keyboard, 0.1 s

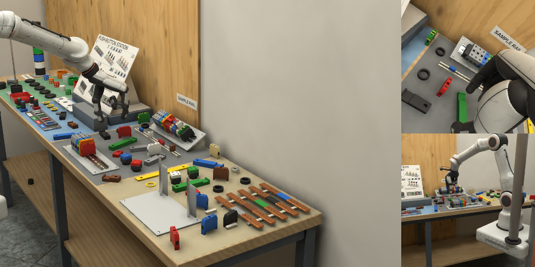R -331 644 1945, -1 100 -1, 89 2 46, 41, tips 21 23 177, 21 109 178, 9 62 105, -14 58 90, -31 56 82. Base. Camera 1532, 0 34 94, 100 0 0

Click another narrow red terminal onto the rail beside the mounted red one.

> d8 f3 w16 x1 middle 0 0 1 ring 0 0 1 little 0 0 1
